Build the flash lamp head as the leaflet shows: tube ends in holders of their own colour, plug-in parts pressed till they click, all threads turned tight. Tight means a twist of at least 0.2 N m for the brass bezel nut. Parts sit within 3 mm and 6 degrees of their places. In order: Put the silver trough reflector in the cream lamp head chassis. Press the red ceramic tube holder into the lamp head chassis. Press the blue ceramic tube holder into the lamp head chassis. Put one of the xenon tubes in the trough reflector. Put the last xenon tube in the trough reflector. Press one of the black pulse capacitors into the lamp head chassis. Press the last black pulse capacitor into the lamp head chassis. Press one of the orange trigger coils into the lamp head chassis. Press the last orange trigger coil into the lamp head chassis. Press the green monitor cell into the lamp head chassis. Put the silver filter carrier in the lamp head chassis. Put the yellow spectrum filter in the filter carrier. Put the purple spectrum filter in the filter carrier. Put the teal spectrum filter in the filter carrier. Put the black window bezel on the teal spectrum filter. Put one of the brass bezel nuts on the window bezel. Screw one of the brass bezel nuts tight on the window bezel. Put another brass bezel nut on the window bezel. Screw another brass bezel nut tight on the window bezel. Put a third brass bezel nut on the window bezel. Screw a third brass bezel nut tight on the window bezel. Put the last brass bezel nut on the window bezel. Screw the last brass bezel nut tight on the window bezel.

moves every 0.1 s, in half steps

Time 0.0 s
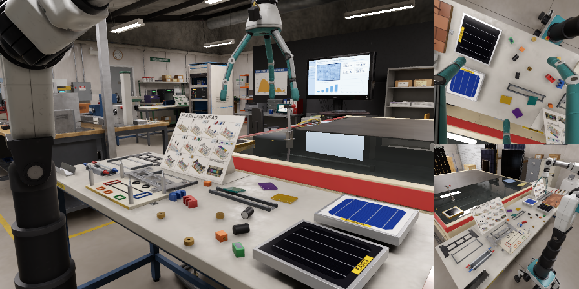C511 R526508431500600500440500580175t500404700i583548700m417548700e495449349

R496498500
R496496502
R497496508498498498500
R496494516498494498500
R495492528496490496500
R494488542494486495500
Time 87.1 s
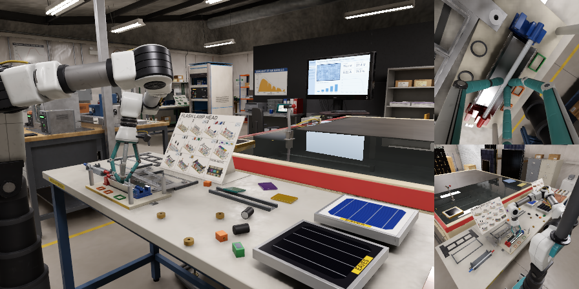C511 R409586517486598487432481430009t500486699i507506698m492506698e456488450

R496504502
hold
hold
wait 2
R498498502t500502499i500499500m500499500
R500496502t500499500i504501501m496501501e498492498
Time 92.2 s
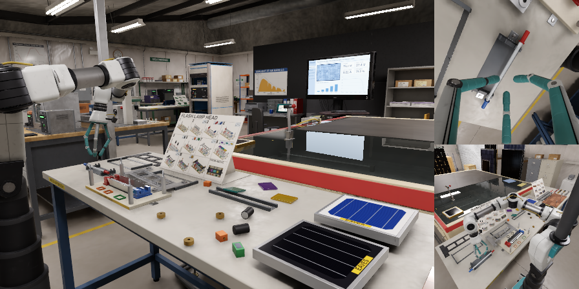C511 R354575592486598486433480429032t500477699i519511699m481511700e412487529

R492558499
R490568497
R490570497
R492558497
R494544497500500500500
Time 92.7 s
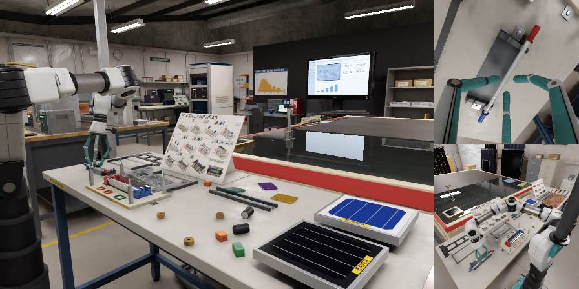C511 R352589592486598486433480429032t500477699i519511699m481511700e411494531

R496526498
hold
hold
Rt500502500i498499500m503499500
Rt500508500i493496500m505498500
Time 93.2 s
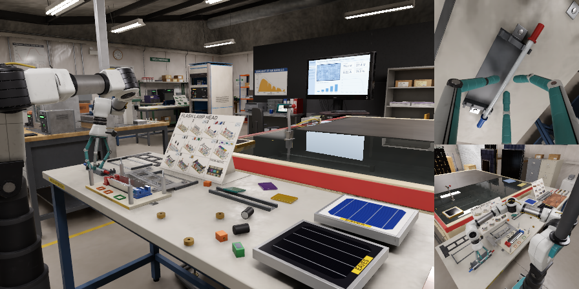C511 R352591591486598486433480429030t500479699i518511699m482510700e411496531

Rt500510500i492495500
Rt500504500i496497500m505497500
Rt500503500i497498500m504497500
Ri497498499m503498499
Rt500505499i494497498m504498498
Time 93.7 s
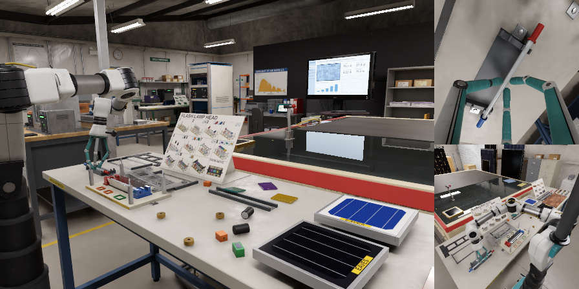C511 R352591591486598486433480429014t500486699i511507699m488507699e411496531

Rt500505499i494497498m504497498
hold
Ri497497499
hold
hold
R498486500
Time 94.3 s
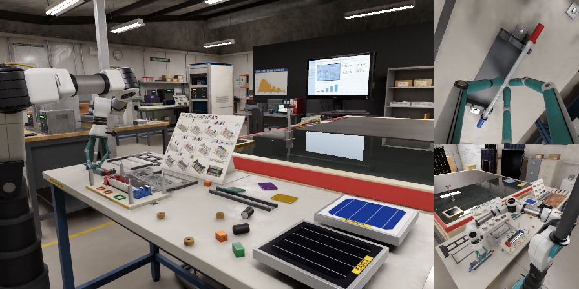C511 R352591591486598486433480429010t500487699i508506698m490507698e411496531

R498472500
R498450500
R498432498
R498414498
R498402500
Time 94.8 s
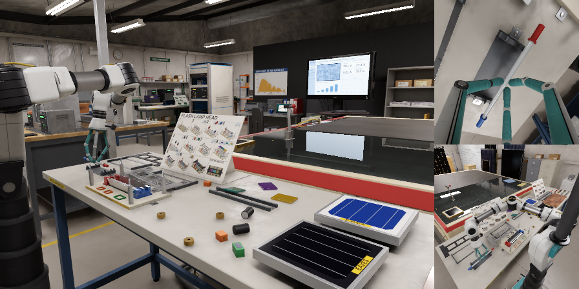C511 R352582592486598486432480429010t500487699i508506698m490506698e412491530

R498404498
R496410500
R498428498
R498446500
R498468500
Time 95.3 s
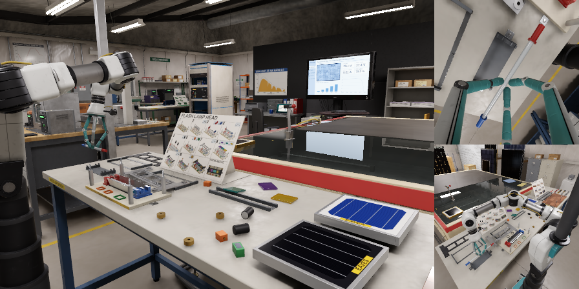C511 R352566591486598486432480429010t500487699i508506698m490506698e412482528

hold
hold
hold
R498498498
hold
B501497500
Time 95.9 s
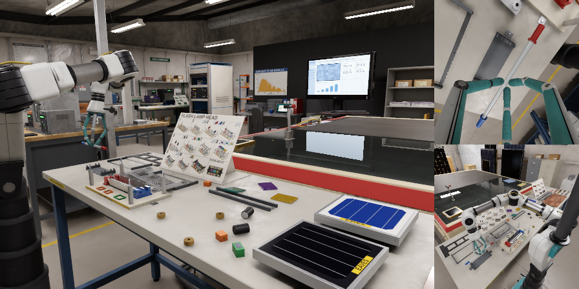C511 R352564591486598486433480429010t500487699i508506698m490506698e412481528

B504489500
B508477500
B512464500
B516454500
B519446500
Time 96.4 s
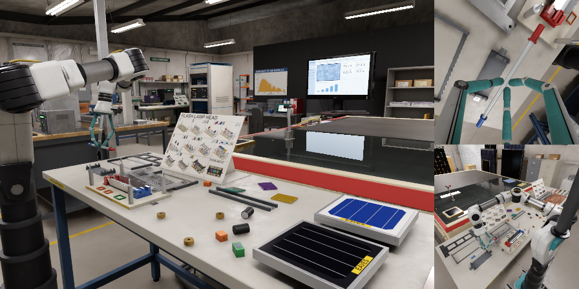C511 R366564582487598485433480429010t500487699i508506698m490506698e425481519

B521441500
B522439499
B522439499
B521441500
B519446500
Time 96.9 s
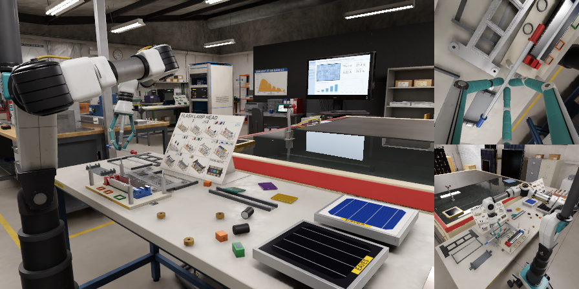C511 R395564563486598486432480429010t500487699i508506698m490506698e452481501

B517454500
B513463500
B509474500
B505487499
hold
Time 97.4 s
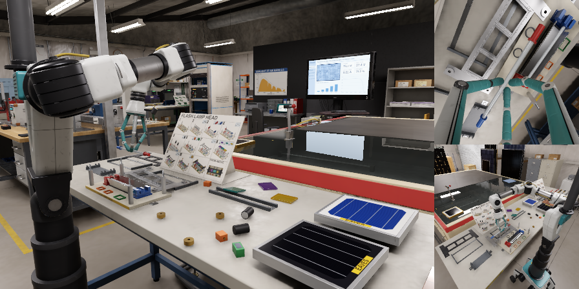C511 R409564554486598486432480429010t500487699i508506698m490506698e466481492

hold
hold
hold
hold
hold
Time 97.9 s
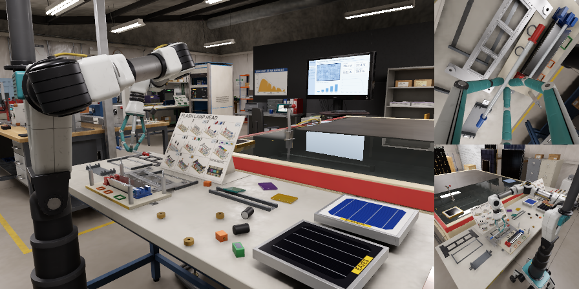C511 R408564555486598486432480429010t500487699i508506698m490506698e466481492

hold
hold
hold
R498498500500498500500
R498498496502492500500
R499498492504482500500
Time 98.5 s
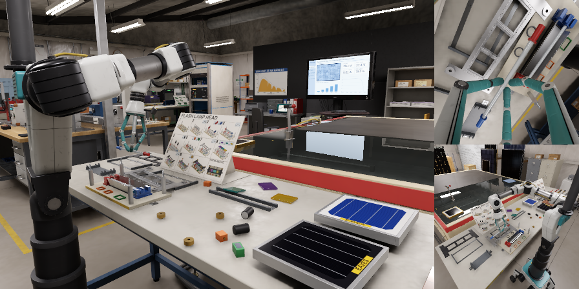C511 R408564555486598486433480429010t500487699i508506698m490506698e467481491

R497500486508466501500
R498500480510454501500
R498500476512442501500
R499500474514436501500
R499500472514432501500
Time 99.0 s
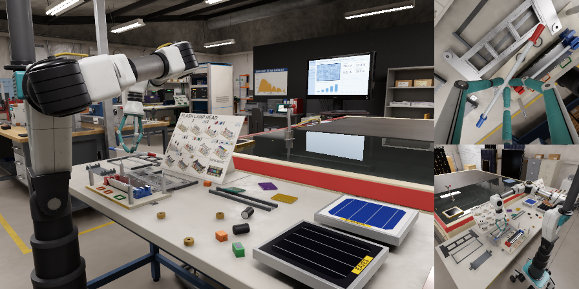C511 R408564551489599489459485410010t500487699i508506698m490506698e470481489

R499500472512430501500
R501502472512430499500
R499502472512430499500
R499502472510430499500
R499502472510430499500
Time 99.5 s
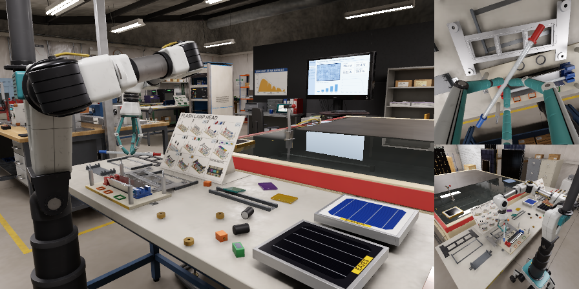C511 R409565546494600494506494400010t500487699i508506698m490506698e474481486

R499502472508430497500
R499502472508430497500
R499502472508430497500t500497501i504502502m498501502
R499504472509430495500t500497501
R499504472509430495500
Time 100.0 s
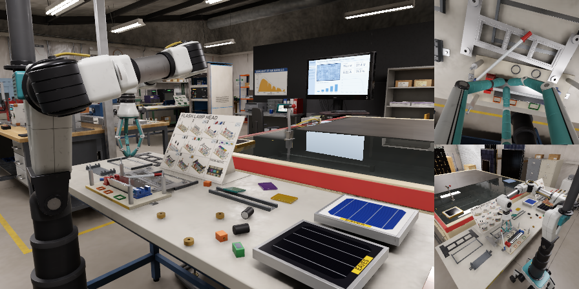C511 R409565541497600497547499412008t500489699i508505699m490505699e477481483

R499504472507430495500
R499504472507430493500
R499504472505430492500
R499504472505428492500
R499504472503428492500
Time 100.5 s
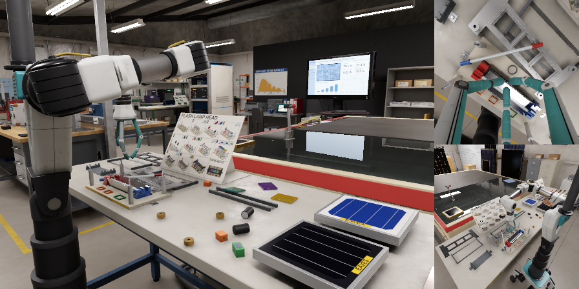C511 R410567536502600502583500445011t500488699i510506700m489506700e480481481

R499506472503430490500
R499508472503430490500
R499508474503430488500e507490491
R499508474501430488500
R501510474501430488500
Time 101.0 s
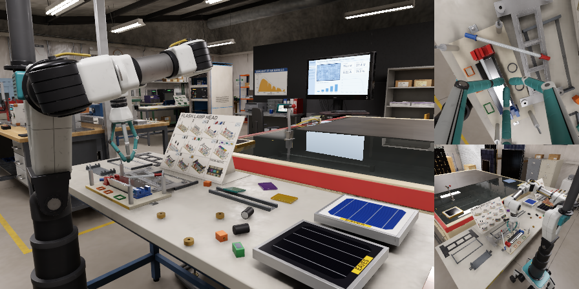C511 R411568530506600507600494496011t500488699i510506700m489506700e481480480

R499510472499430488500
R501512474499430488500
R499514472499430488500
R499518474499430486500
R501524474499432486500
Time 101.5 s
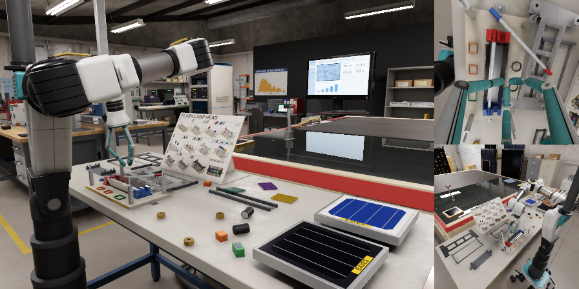C511 R412571526510599511591487538011t500488699i510506700m489506700e482480479

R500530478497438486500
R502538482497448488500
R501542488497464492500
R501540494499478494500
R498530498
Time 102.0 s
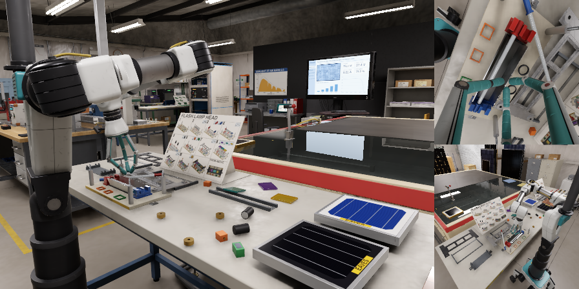C511 R413578522513598514569480570011t500488699i510506700m489506700e482482479

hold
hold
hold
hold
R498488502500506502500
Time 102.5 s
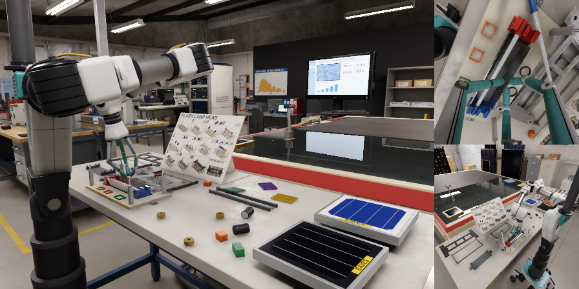C511 R413581522514598515568480571011t500488699i510506700m489506700e481483480

R495478506500514504500
R494474516501532506500
R494478523501550508500t500497500i503501500m498502500
R493484533501570510500t500492500i507504500m493504500
R492490539501584512500t500490500i509505500m492505500
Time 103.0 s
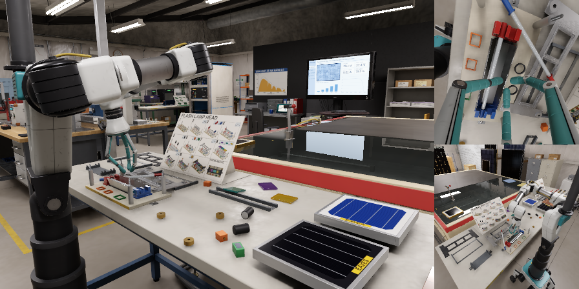C511 R412577525513598512583483553017t500485699i513507700m487507700e481483480

R491496545501594514500
R491500545501596512500m497502500e484514519
R491502547501598510500e482514520
R491502547501598508500e478510522
R491504547501598508500e480512520
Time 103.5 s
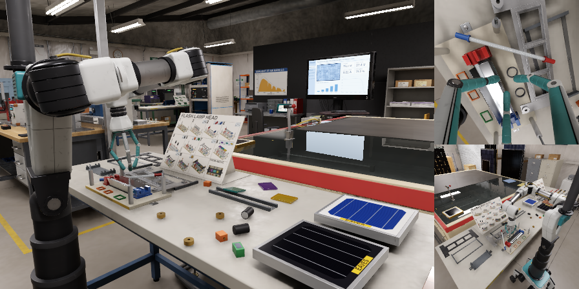C511 R410577534510599504598491484032t500477699i520511700m481511700e477486484

R493504548499598506500
R493506546499598506500
R493506548498598504500
R491508547498598502500
R491508547496598500500
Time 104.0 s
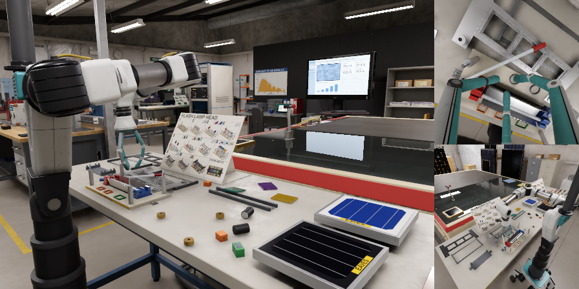C511 R409578543506600496566493425032t500477699i520511700m481511700e472488489

R492506543496594500500
R494506540496586498500
R495504532498570498500
R496504524498552498500
R497502514
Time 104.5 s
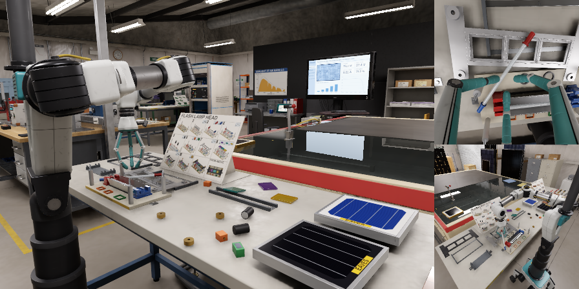C511 R408580549504599491521490403032t500477699i520511700m481511700e467490493

R497500508500514500500
hold
R496498500500502500500
hold
hold
R498508498
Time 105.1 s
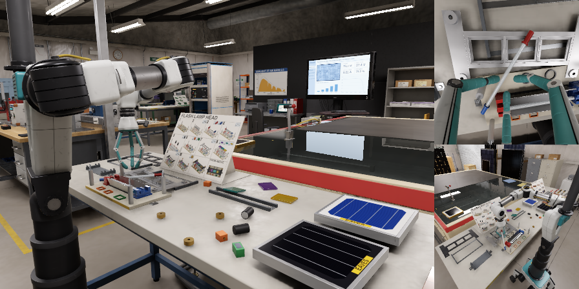C511 R408580550504599490517490402032t500477699i520511700m481511700e466491494

R498522498
R498540496
R500554496
R500552496
R500544496500502500500
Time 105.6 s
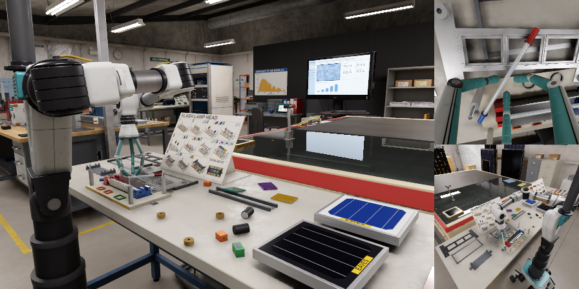C511 R408588550504599490517490402032t500477699i520511700m481511700e466495494

R498528498
hold
hold
Rt500503500i497498500m503498500
Rt500508500i495497500m505497500
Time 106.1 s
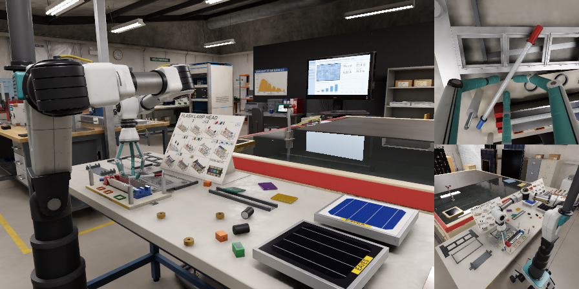C511 R408591549504599490516490402029t500479699i518510700m482510700e466497494

Rt500510500
Rt500505500i495497500m505497500
Rt500503500i495497500m504497500
Rt500504499i494496498m506496498
hold
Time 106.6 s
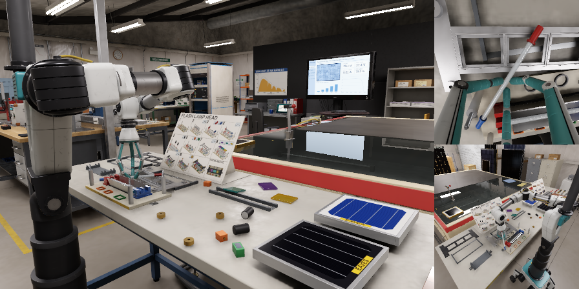C511 R408591549503599490516490402013t500487700i511507699m489507699e466497494

Rt500506498i495497498m505497498
Ri497497499
Rm503497499
hold
hold
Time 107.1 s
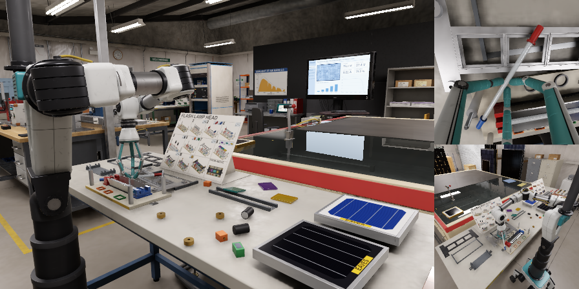C511 R408591549503599490516490402011t500487699i510507699m491507699e466497494

R498482500
R498464500i499496499m501496499
R498434498500496500500
R499414494500490500500
R499396490502478500500
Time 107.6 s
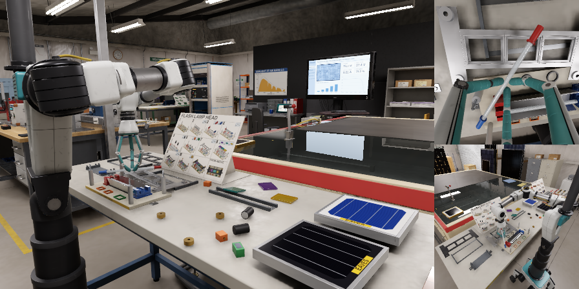C511 R408581549504599491519490402011t500487699i510506699m490506699e467493494

R500394482502464500500
R500406478504452500500
R501424472502442500500
R499444470502438500500
R501458470502436500500
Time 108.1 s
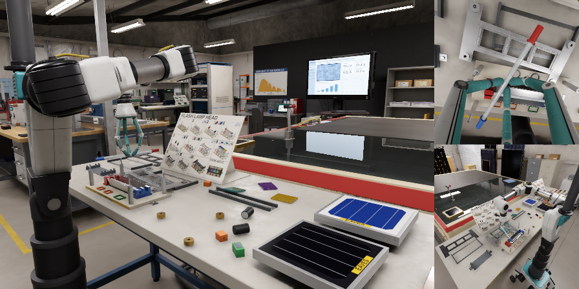C511 R409566545506600494548492412011t500487699i510506699m490506699e470483490

R501468470502436500500
R501476470502436500500
R501482470502436498500
R499486470500436498500
R501490470500436498500
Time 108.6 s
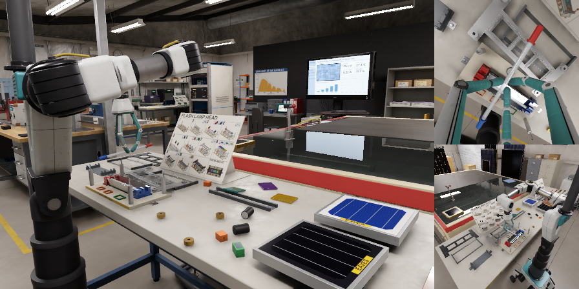C511 R410561539508600499583493445011t500487699i510506699m490506699e474480486

R501494470500436496500
R501496470500436496500
R501498470500436496500
R501500470500436496500
R501504470501436494500
